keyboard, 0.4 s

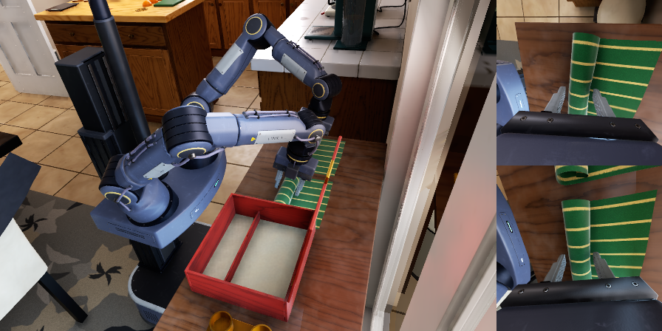R 52 681 746, -24 97 9, 90 25 -36, 53. L 136 681 958, -24 97 10, 90 26 -36, 53. Base. Camera 719, -6 62 78, 100 9 0

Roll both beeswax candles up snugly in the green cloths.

R> a9 f5 w2 k12 l30 L> a8 f4 w4 k12 l31
